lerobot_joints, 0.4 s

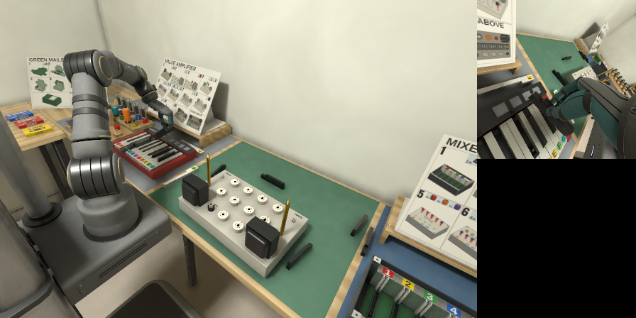R joints -59 34 -18 82 -21 81 121, 426 252 152, -1 6 -100, 31 -95 -6, 4, tips 13 33 105, 18 50 106, 3 49 107. Torso joints 541. Base. Camera -87 -539 610, 65 51 -56, 64 -77 5
{"j1.pos": -58.7, "j2.pos": 33.9, "j3.pos": -17.7, "j4.pos": 81.7, "j5.pos": -20.7, "j6.pos": 80.8, "j7.pos": 120.9, "grip.pos": 5, "thumb_x.pos": 13.2, "thumb_y.pos": 32.5, "thumb_z.pos": 105.0, "index_x.pos": 17.7, "index_y.pos": 50.0, "index_z.pos": 106.0, "middle_x.pos": 2.8, "middle_y.pos": 49.0, "middle_z.pos": 106.8, "t1.pos": 541.4, "forward.pos": 0.0, "left.pos": 0.0, "turn_left.pos": 0.0}

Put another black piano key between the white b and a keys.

{"j1.pos": -60.5, "j2.pos": 56.3, "j3.pos": -16.0, "j4.pos": 54.9, "j5.pos": -12.3, "j6.pos": 97.2, "j7.pos": 136.9, "grip.pos": 0, "thumb_x.pos": 13.7, "thumb_y.pos": 55.4, "thumb_z.pos": 94.5, "index_x.pos": 17.1, "index_y.pos": 39.6, "index_z.pos": 102.0, "middle_x.pos": 4.2, "middle_y.pos": 37.9, "middle_z.pos": 101.8, "t1.pos": 541.4, "forward.pos": 0.0, "left.pos": 0.1, "turn_left.pos": 0.0}
